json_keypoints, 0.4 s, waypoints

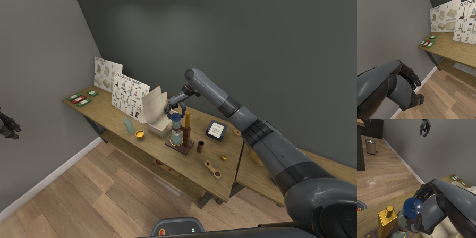R 600 -22 1031, -23 1 -97, 4 100 1, 50, tips 18 14 123, 27 82 125, 6 80 124, -14 43 56. L 442 595 1134, 1 0 -100, -77 -64 -1, 20, tips 17 -29 124, 25 -65 124, 6 -65 125, -13 -41 67. Base. Head -4 46. Camera 131 -5 1489, 69 -4 -72, -6 -100 0
{"right": {"points": [628.4, -23.7, 1147.5, 599.2, -57.0, 1030.6, 601.7, 13.1, 1031.0], "thumb": [18.0, 14.2, 123.4], "index": [26.8, 82.2, 124.8], "middle": [5.6, 79.7, 124.2], "ring": [-13.6, 43.0, 56.4]}, "left": {"points": [440.8, 594.9, 1253.7, 427.0, 582.1, 1133.5, 457.6, 607.5, 1133.9], "thumb": [16.7, -28.7, 123.6], "index": [25.1, -64.5, 124.4], "middle": [5.6, -65.1, 125.1], "ring": [-13.1, -40.5, 66.8]}, "base": [0.0, 0.0, 0.000], "head": [-0.063, 0.801]}

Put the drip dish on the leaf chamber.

{"right": {"points": [627.1, -24.6, 1140.3, 598.4, -50.6, 1023.3, 600.4, 4.9, 1023.7], "thumb": [19.7, 32.4, 120.4], "index": [25.8, 71.9, 124.0], "middle": [5.6, 70.6, 122.4], "ring": [-13.4, 42.6, 56.4]}, "left": {"thumb": [16.8, -27.6, 123.6], "index": [25.2, -64.5, 124.4], "middle": [5.6, -65.7, 125.3], "ring": [-13.4, -40.8, 66.0]}}
